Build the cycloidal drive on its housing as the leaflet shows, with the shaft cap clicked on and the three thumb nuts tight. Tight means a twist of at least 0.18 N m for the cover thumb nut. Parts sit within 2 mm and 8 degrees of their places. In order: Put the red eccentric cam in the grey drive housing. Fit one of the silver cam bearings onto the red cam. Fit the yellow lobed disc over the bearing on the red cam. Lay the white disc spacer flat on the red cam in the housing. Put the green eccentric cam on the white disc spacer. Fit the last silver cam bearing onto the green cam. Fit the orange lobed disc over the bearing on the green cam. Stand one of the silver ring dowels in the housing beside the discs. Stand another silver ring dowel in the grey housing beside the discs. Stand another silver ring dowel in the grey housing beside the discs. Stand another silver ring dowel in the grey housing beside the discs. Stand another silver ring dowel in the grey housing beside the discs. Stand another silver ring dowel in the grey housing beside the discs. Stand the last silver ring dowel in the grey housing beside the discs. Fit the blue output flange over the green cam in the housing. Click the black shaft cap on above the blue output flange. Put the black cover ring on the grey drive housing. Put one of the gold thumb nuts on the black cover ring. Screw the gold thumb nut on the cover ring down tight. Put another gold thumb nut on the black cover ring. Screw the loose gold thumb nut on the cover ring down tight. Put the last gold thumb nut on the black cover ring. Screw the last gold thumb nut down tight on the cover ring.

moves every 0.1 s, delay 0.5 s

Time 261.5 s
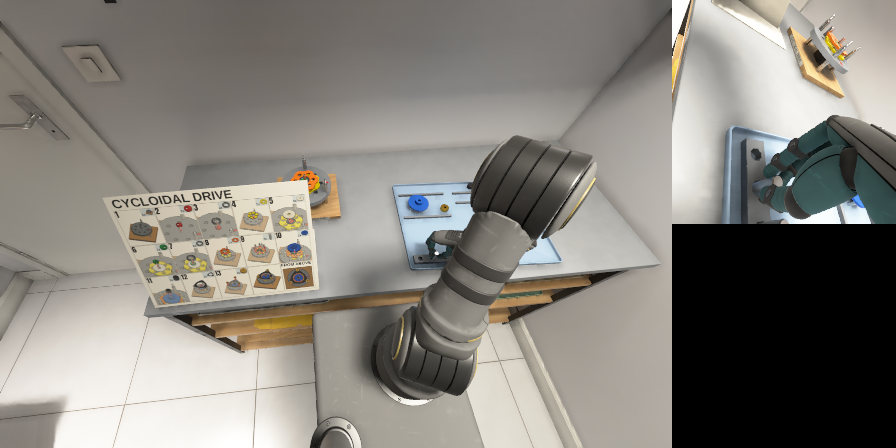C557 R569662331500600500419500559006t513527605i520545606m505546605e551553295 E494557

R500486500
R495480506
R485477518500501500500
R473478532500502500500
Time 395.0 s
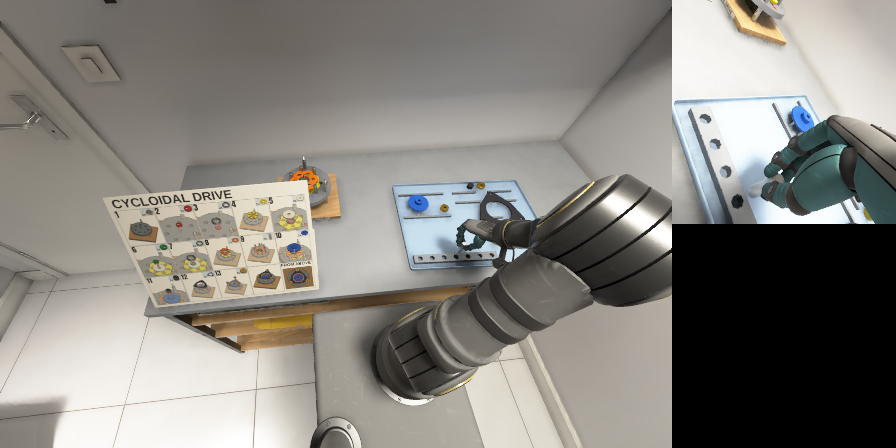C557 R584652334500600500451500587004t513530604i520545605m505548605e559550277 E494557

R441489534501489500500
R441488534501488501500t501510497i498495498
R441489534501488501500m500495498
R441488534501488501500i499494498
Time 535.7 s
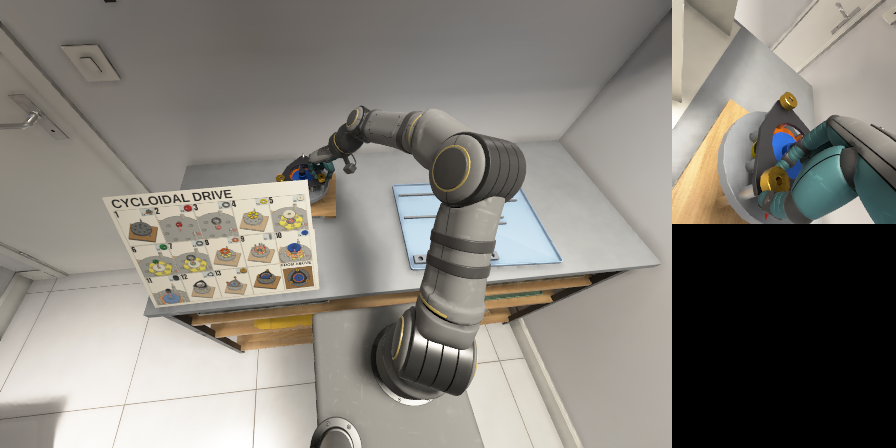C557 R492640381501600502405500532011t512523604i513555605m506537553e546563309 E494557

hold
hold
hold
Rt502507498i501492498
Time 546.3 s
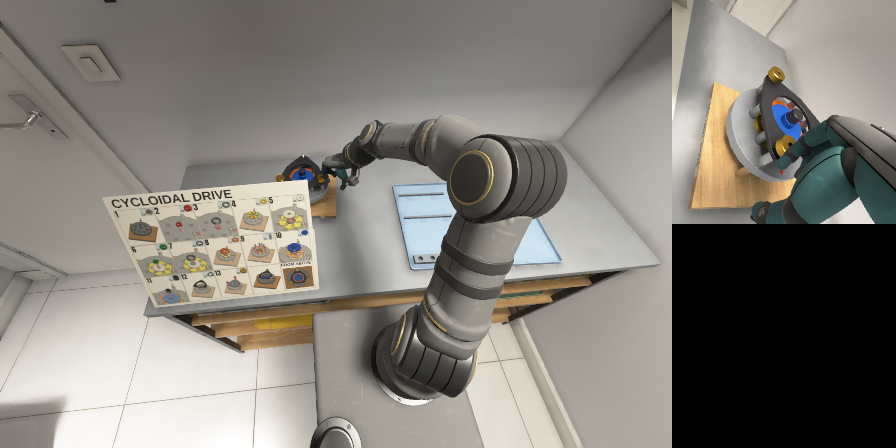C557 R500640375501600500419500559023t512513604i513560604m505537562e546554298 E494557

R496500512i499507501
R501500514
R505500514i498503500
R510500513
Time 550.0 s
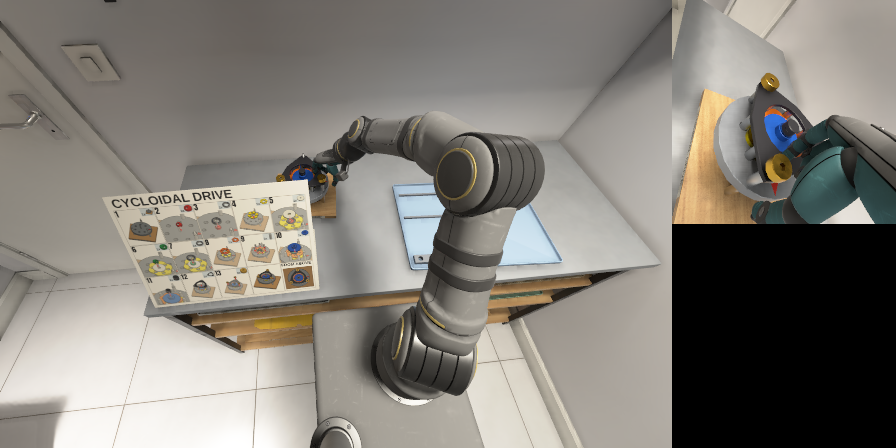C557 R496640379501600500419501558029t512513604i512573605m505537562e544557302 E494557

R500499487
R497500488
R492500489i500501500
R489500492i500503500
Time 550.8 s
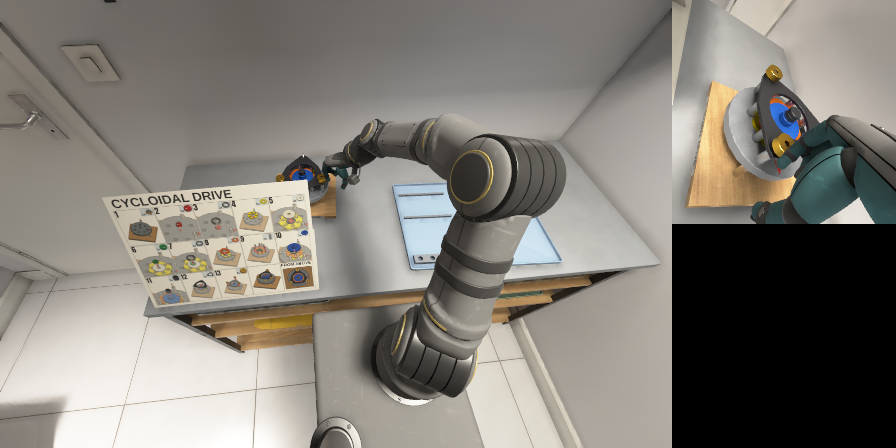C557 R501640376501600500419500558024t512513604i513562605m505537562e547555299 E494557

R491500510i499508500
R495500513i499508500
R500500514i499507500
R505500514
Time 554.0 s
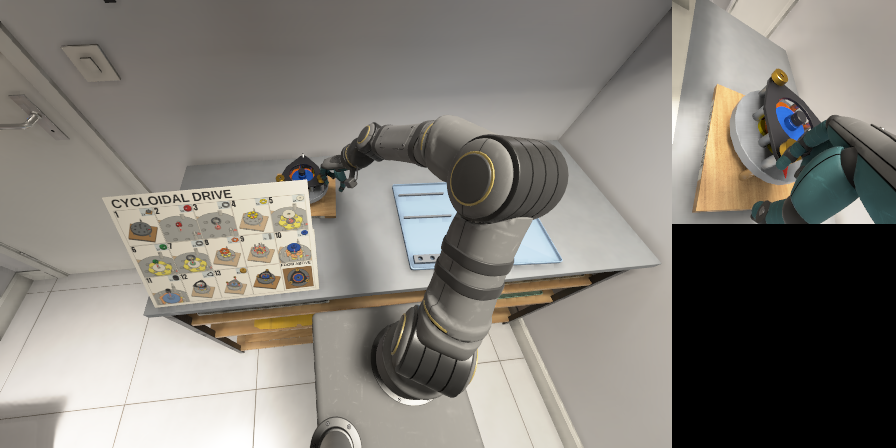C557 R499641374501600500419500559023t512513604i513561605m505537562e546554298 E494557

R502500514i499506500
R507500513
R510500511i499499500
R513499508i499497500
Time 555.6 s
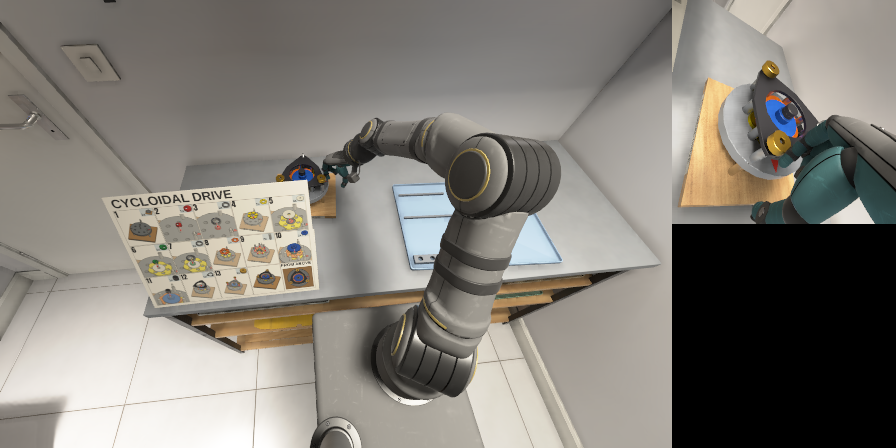C557 R501641378501600500419500559025t512513604i512564605m505537562e547556300 E494557

R487500504i499506500
R489500507i499508500
R492500511i499508500
R497500513i499508500
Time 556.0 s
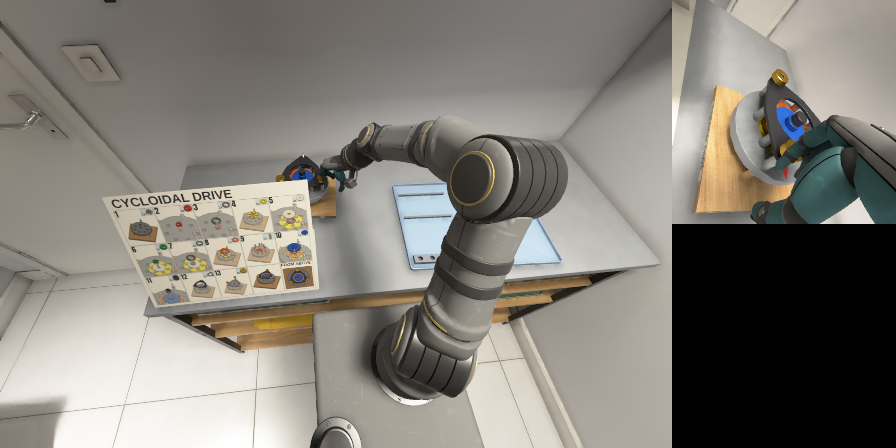C557 R499641374501600500419500559023t512513604i514560605m505537562e546554298 E494557

R502499514i498507500
R507499514
R511499513
R512500510
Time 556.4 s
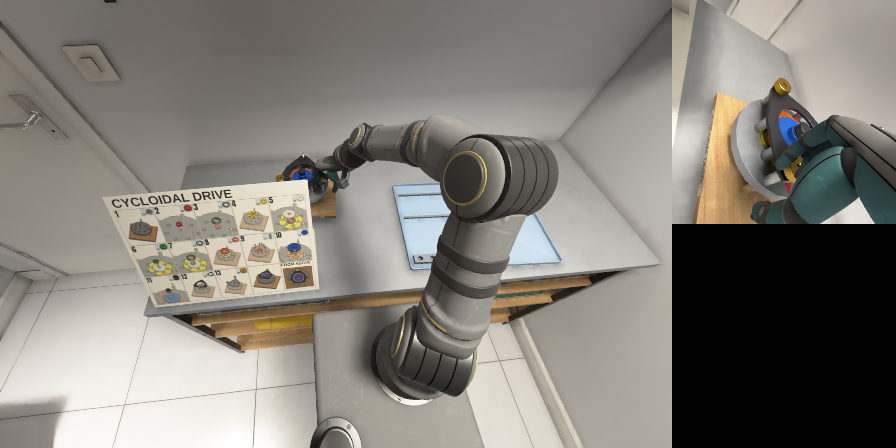C557 R495641374501600500419500558023t512513604i514561605m505537562e544555299 E494557

Ri499497500
Ri500495500
Ri500493500
Ri501492501
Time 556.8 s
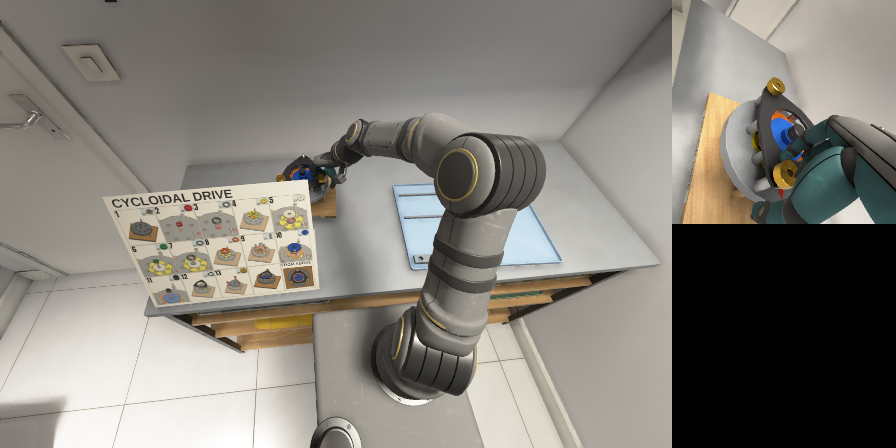C557 R494641378501600500419501558028t512513604i513570605m505537562e544556302 E494557

Ri501492501
R502500499i501491500
R506500499i501491500
R510500499i502490499
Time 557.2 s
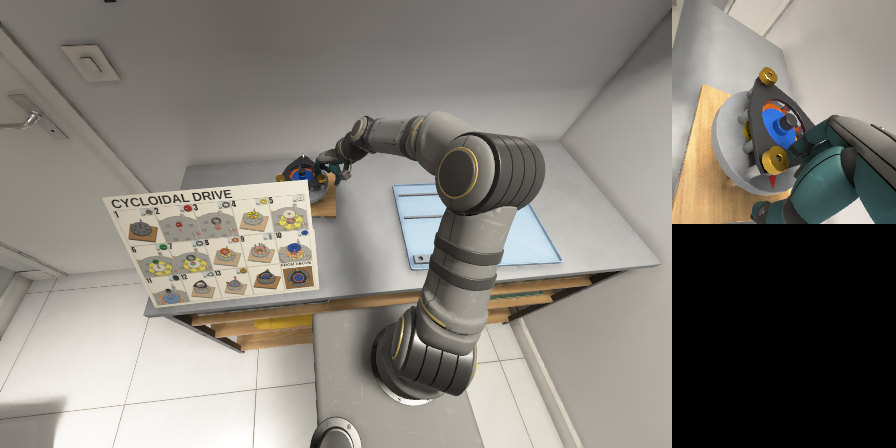C557 R497641380501600500419500558029t512513604i511572605m505537562e545557303 E494557

R513500497i502489499
R513500494i502489499
R510500490i502490499
R506500488
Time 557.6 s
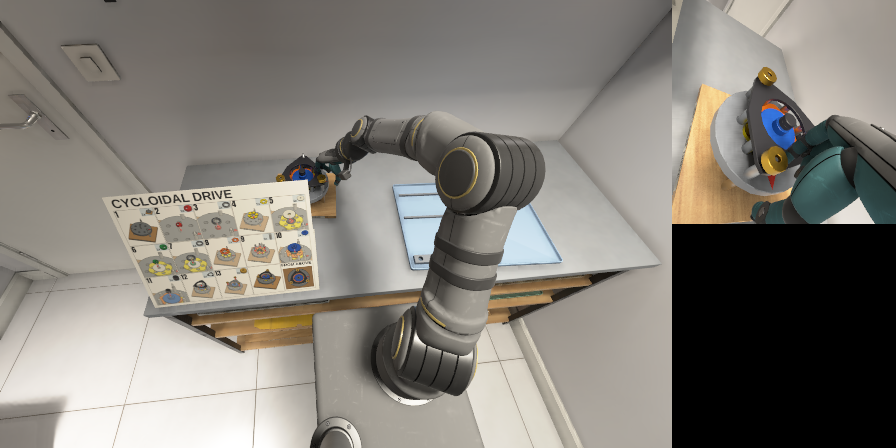C557 R497641380501600500419500558028t512513604i511570606m505537562e545557303 E494557

R501500487
R498500488i501500500
R493500489i500505501
R490499491i499507501
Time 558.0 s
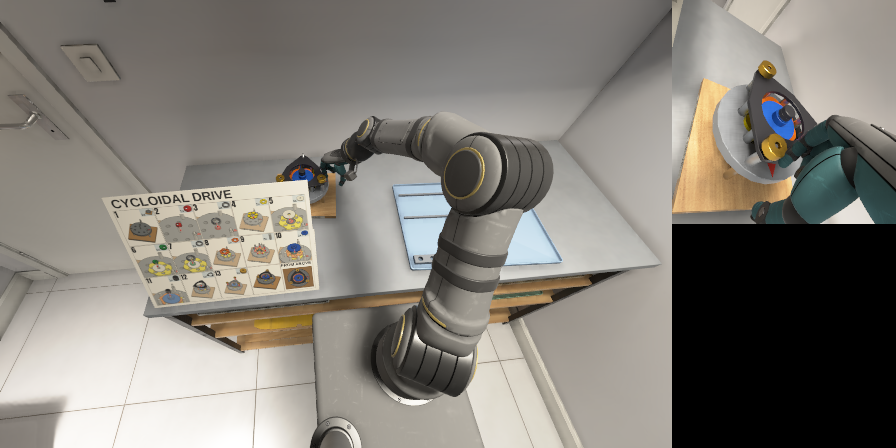C557 R498640379501600500419500558025t512513604i512563605m505537562e545556301 E494557

R487500494
R485500498i499507500
R485500502i499507500
R487500506i499509500
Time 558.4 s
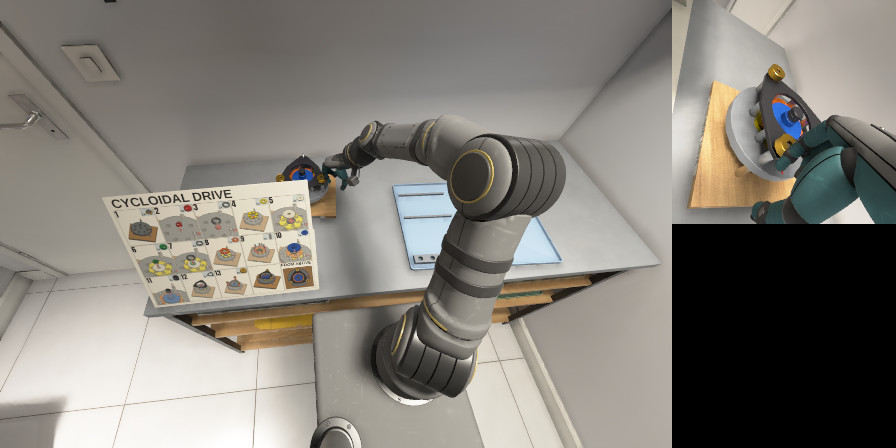C557 R501641376501600500419500558022t512513604i514559604m505537562e547555299 E494557

R491500510i499510501
R494500513i499509501
Ri499507500
R500500507
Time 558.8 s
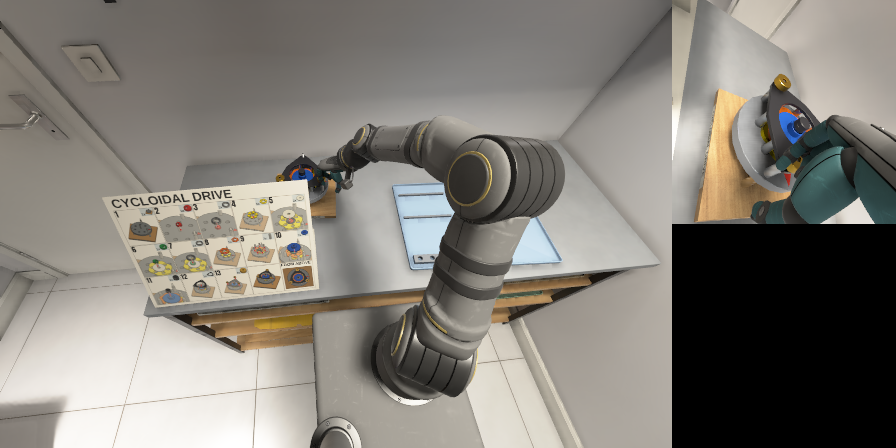C557 R497641374501600500419500558023t512513604i513560605m505537562e545554298 E494557

Ri499501500
Ri499499500
Ri499497500
Ri500496500
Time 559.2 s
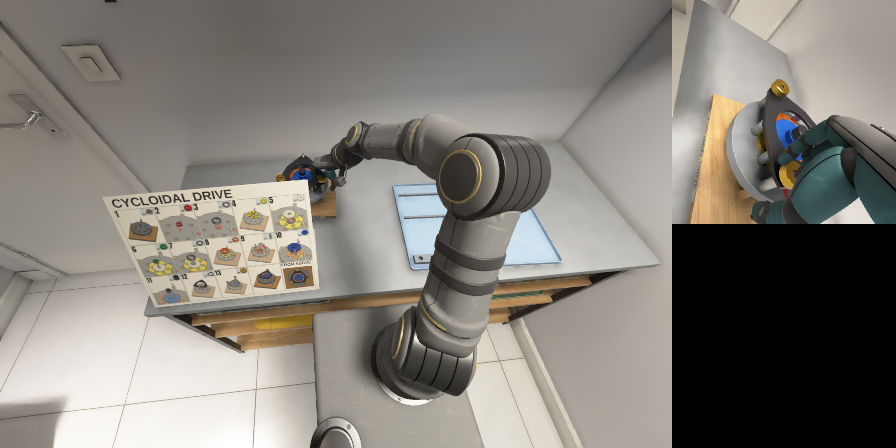C557 R494641376501600500419501558027t512513604i513568606m505537562e544555300 E494557

Ri500496500
R502500502i500495500
R503499504
R504499506i501494500
R505499507
R507500507i500493499
R509500506
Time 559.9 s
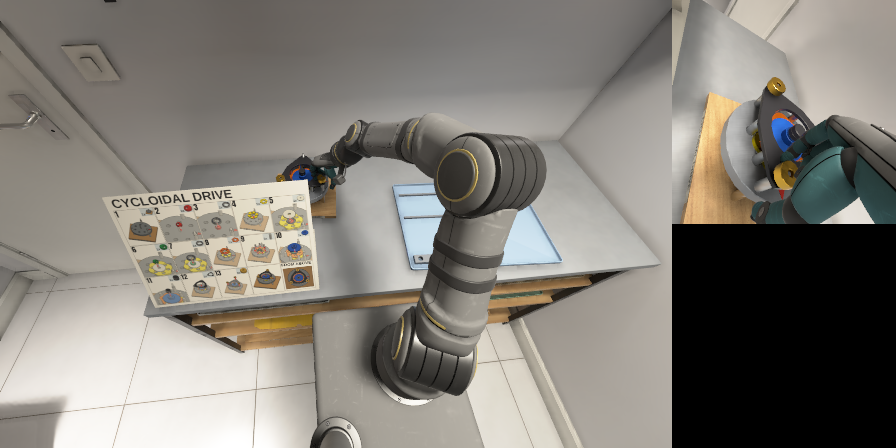C557 R494641377501600500419500558028t512513604i512570605m505537562e544556301 E494557

R510500505i499492499
R510499504
R510499502i500490499
R510499500i501489499
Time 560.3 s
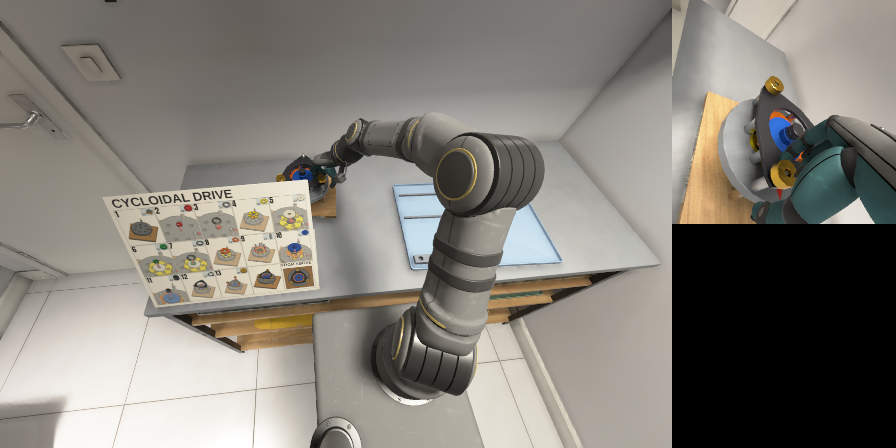C557 R494641378501600500419501558028t512513604i513569606m505537562e544556302 E494557

R510499499i501488499
R509499498
R509499496i502489499
R508500495i502491500
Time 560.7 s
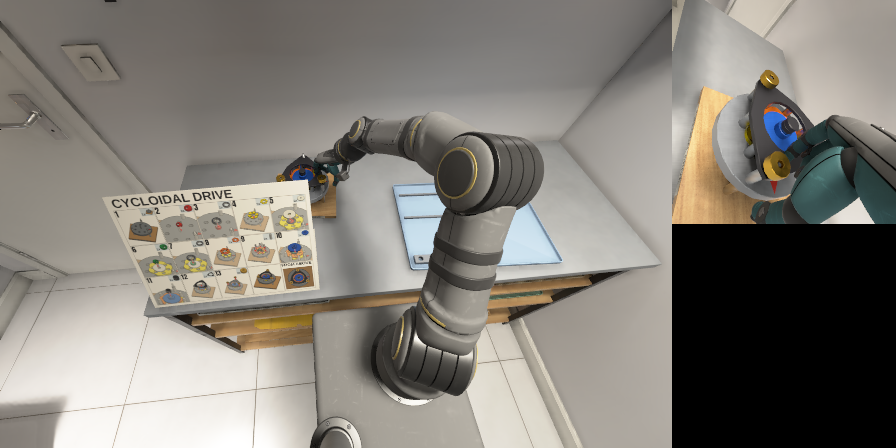C557 R496641380501600500419500558028t512513604i512570605m505537562e545557303 E494557

R507500494i502493500
R505500494i502497500
R503500494i501500500
R503500493i500505500
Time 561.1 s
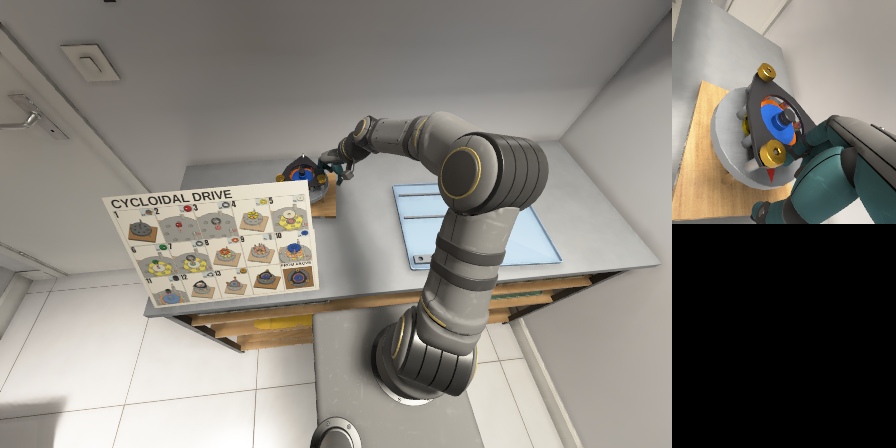C557 R497640380501600500419500558026t512513604i511566605m505537562e545556302 E494557

R502500493i499507501
R500499493i499507500
R497499493i499506500
R496499493
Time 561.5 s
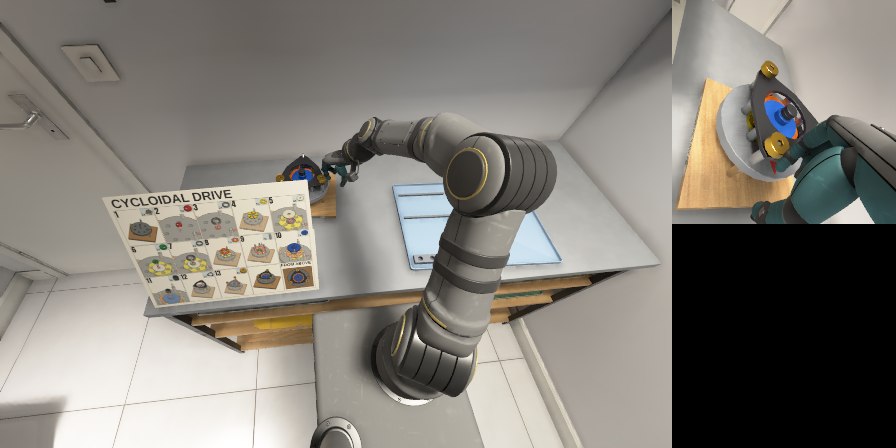C557 R501641379501600500419500558022t512513604i513558605m505537562e547556301 E494557

R494500494i500505501
R493501495
R492501496i500506501
R491501496i501506500
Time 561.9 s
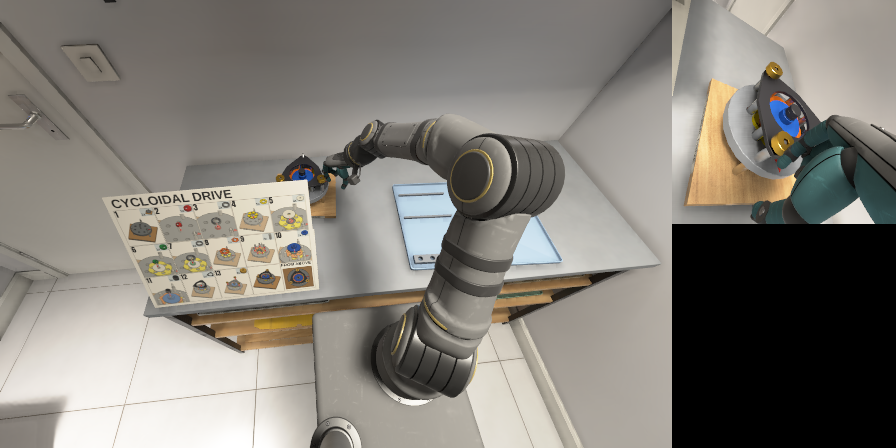C557 R502641377501600500419500559024t512513604i513563605m505537562e547555300 E494557

R501500502500500500500i501508500
hold
Ri501510500
Ri500509500
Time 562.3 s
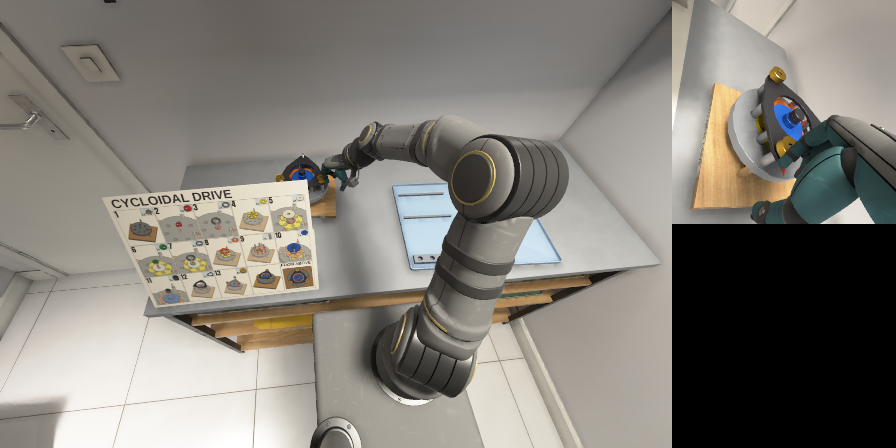C557 R500641375501600500419500559025t512513604i512563605m505537562e547554298 E494557

R501500503i499509500
Ri498509500
R501500501500500500500i498505500
R502500498500498500500
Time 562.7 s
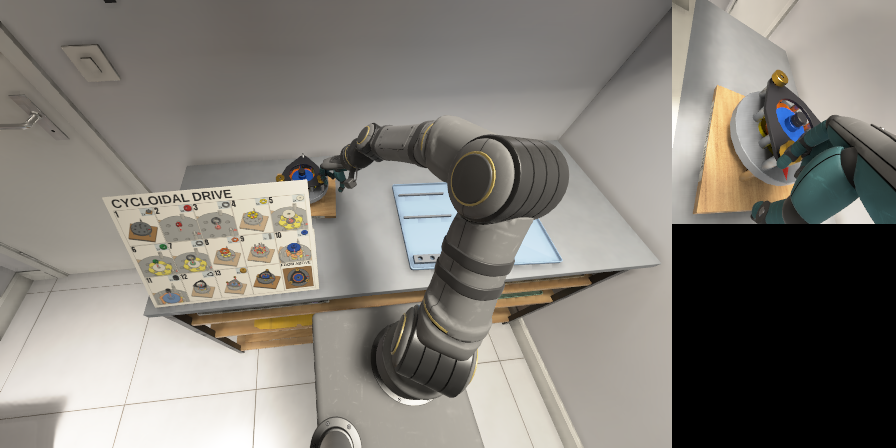C557 R500641374500600500419500559024t512513604i514563605m505537562e547554298 E494557

R502501497500494500500i498505500
R500501496500488500500i498504500
R497501497499482500500
R495500498499479500500i499501500
R493500500499477500500i500498500
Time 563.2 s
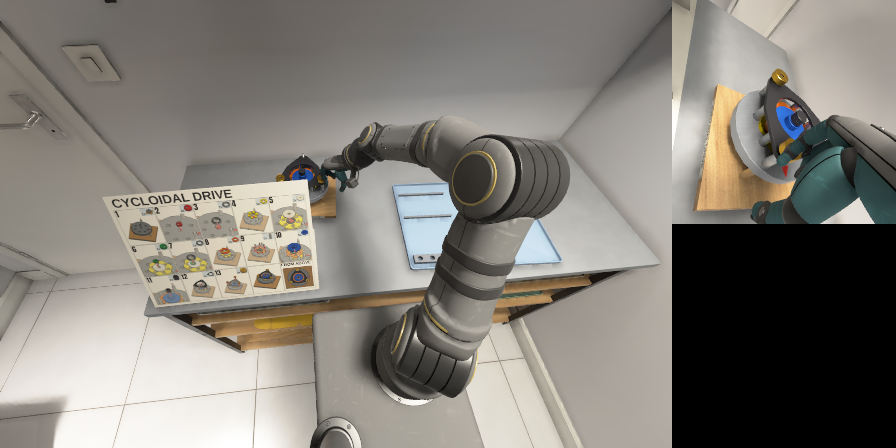C557 R500641374500600500419500558025t512513604i514564605m505537562e547554298 E494557

R492500503500477500500i501497500
R491500505500477500500i501497500
R491500507500477500500
R491500508500477500500
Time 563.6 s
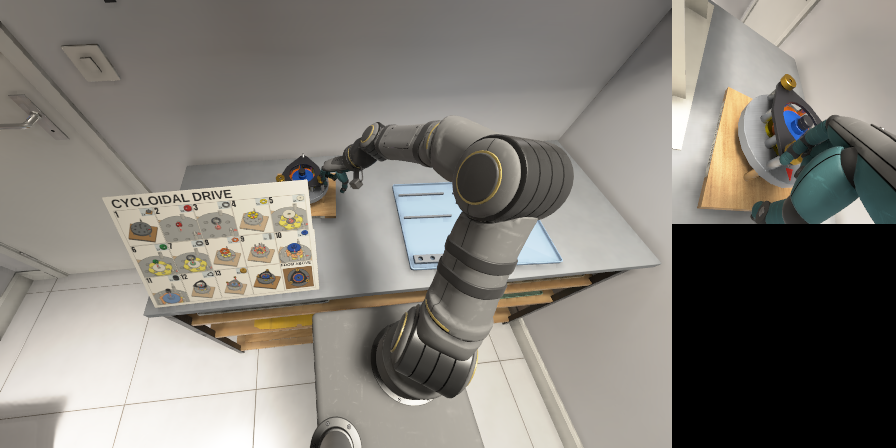C557 R500641373500600500413500549027t512513604i512569605m505537562e549555299 E494557

R490500509500477500500
R491500510500477501500
R491500512500477500500
R493501513500479500500
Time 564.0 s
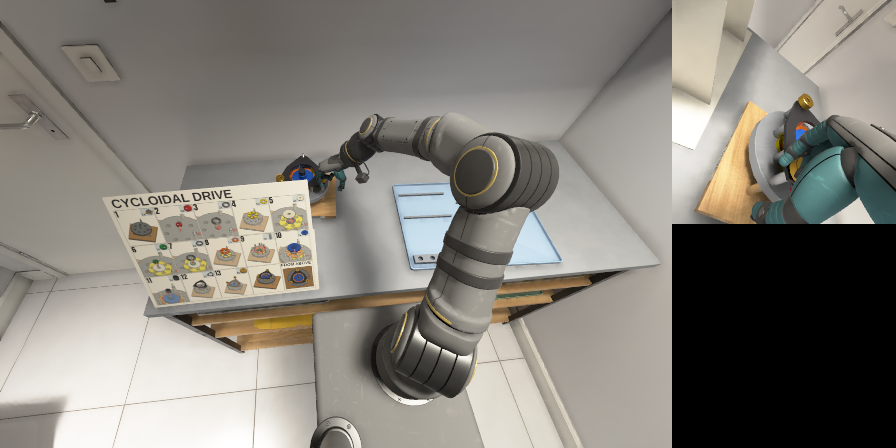C557 R498641373501600500403501526026t512513604i512566605m505537562e550559305 E494557

R494501512500481500500
R495501510500484500500
R497500508500487500500
R498500506500491500500
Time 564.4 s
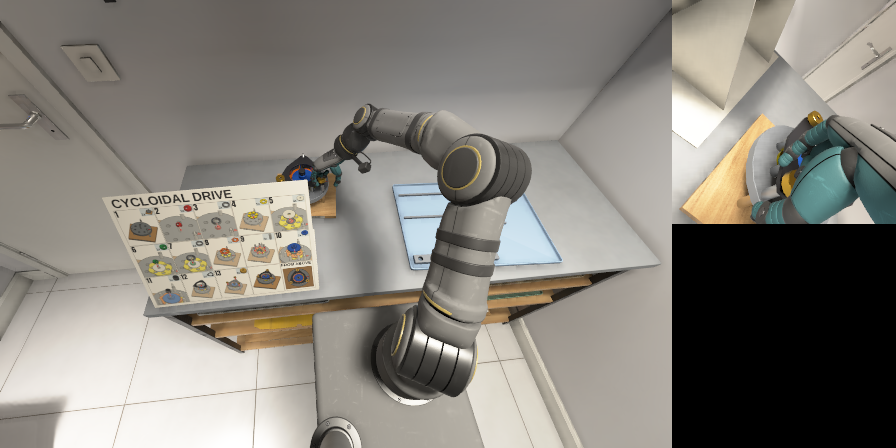C557 R495641376501600500400501500026t512513604i513566605m505537562e550566312 E494557

R499500503
hold
hold
hold
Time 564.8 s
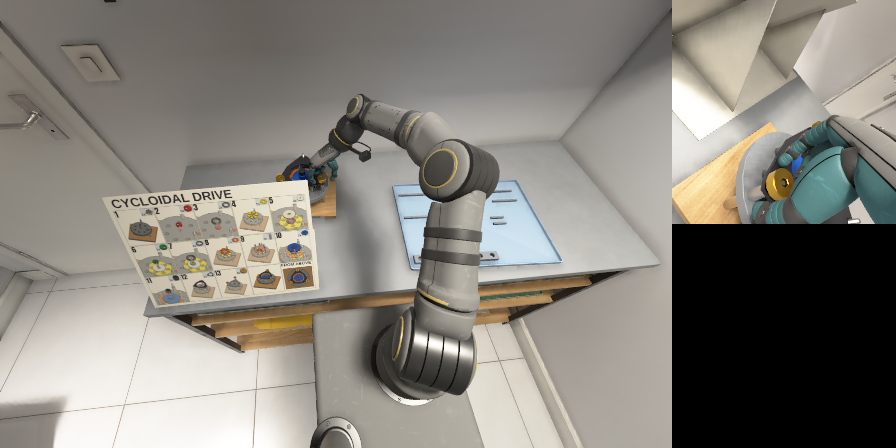C557 R492641380500600500403500477026t512513604i513566605m505537562e547574319 E494557

R500499500t500505500i500495500
R499499499
Ri500495500
R500499499500501501500t500504500i500495500
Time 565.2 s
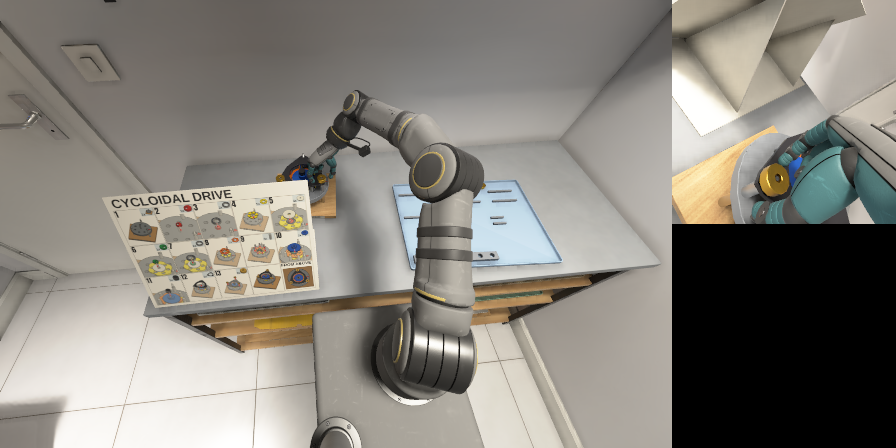C557 R492641381500600500405500470026t512513604i513566605m505537562e545578321 E494557

R501499500500507501500i500495500
R501499500500513500500t500503500i500495500
R501499500500518500500t500503500i500495500
R501500500500520500500t500504500i500495500
R501499500500520500500i500499500
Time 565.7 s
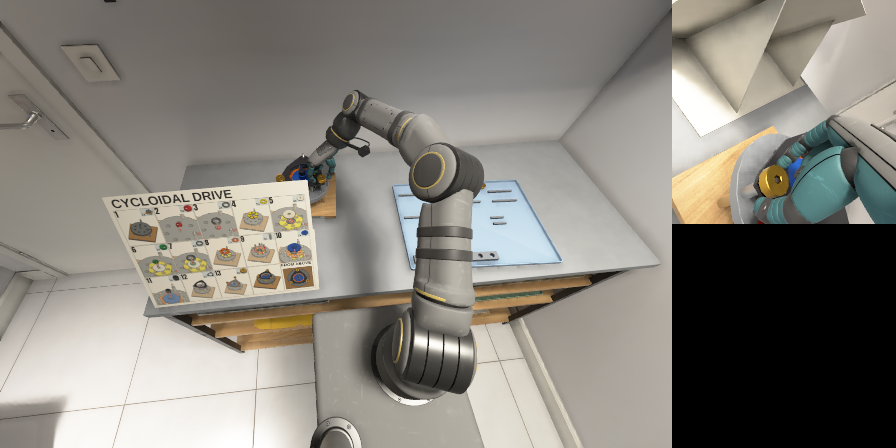C557 R491641381500600500405500470020t512517604i513561605m505537562e545578321 E494557

R501499500500520500500t501505499i501493498
R501499500500520500500t503519494i503480492m500500498
R501500500500520500500t505530488i506469485m500500497
R501499500500521500500t506533485i506467482
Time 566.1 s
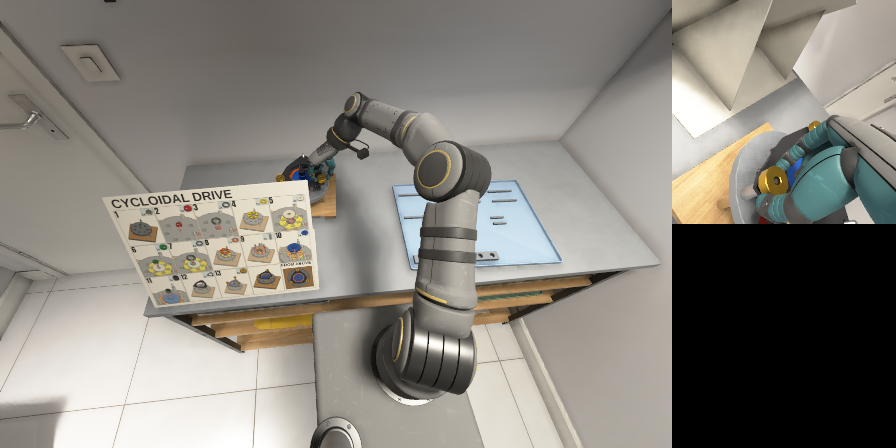C557 R491641381500600500402500480014t512520604i513556605m505537562e546575320 E494557

R501499500500521500500t507533485m500500497
R501499500500521500500i507468483
R501499499500520500500m500500497
R501499499500520500500
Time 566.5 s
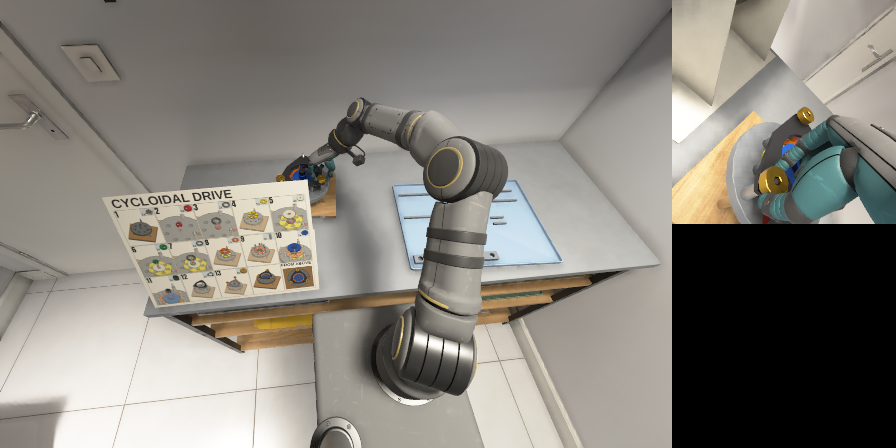C557 R491641381500600500400500503012t511522604i513555605m505537562e547570316 E494557

R501499499500519500500
R502499500500514500500t511533485m500500498
hold
hold
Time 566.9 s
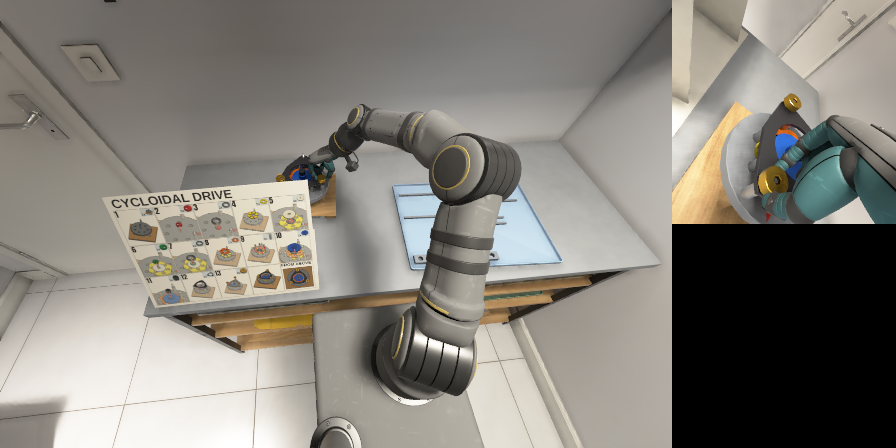C557 R492641381500600500403500526009t509523604i514553605m505537558e547565311 E494557

Rm500501498
hold
hold
R501499499500507500500
